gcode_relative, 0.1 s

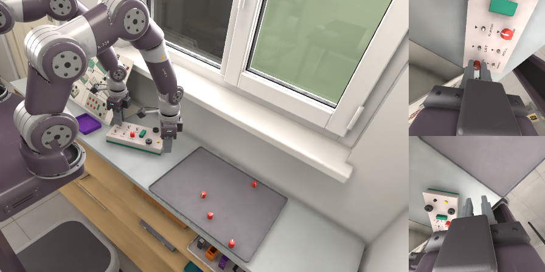R 401 -245 861, 0 0 -100, -68 -73 0, 22. L 421 37 810, 0 0 -100, -91 -41 0, 16. Base. Camera -138 -718 1507, 66 40 -63, 60 -79 13

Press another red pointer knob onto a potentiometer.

T2 G91 G1 X-0.4 Y-0.1 Z-2.0 A0.0 B0.0 C0.0 S0.0
